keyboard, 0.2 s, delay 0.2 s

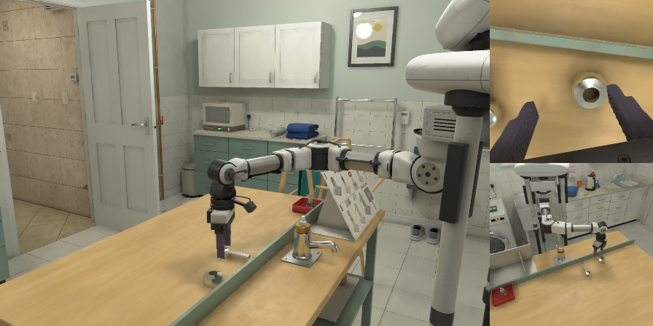R -60 482 1066, 1 100 -1, -16 0 -99, 74. Base. Camera 1407, 0 21 98, 100 0 0

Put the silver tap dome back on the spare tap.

> a3 f14 s2 q1
